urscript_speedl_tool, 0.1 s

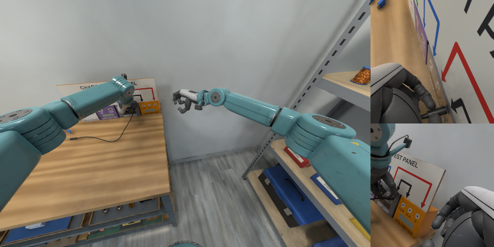R -42 353 494, -56 82 10, -51 -43 74, 11, tips 17 29 106, 17 66 108, 6 43 74. L -283 414 562, 29 71 64, 82 -53 22, 3, tips 17 -34 107, 18 -58 109, 7 -46 63. Base. Head 0 43. Camera 474, 0 68 73, 100 0 0

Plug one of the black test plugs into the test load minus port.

speedl(in_tool([0.006, -0.081, 0.002, 0.13, -0.04, 0.51]), a=5) # right
rq_move(226) # right
set_thumb([0.000, 0.000, 0.000]) # right
set_index([0.000, 0.000, 0.000]) # right
set_middle([0.000, 0.000, 0.000]) # right
speedl(in_tool([0.003, 0.018, -0.140, -0.07, -0.10, 0.13]), a=5) # left
rq_move(222) # left
set_thumb([0.010, 0.027, 0.000]) # left
set_index([-0.001, -0.027, -0.010]) # left
set_middle([0.000, 0.010, 0.040]) # left
set_base([0.000, 0.000, 0.00])
set_head([0.00, 0.00])
